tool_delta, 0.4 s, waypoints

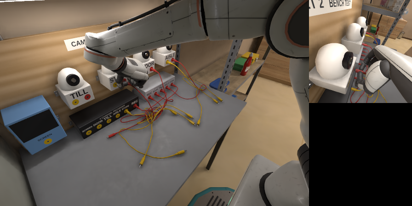R -122 363 586, -25 92 30, 76 0 65, 0, tips 24 53 154, 26 79 156, 9 64 89, -14 61 79, -32 60 72. Base. Camera 1344, 0 63 78, 100 0 0

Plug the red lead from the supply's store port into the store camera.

R504499501500500500501t505525486i506476484m500500500r500500499l501500500 B500500500
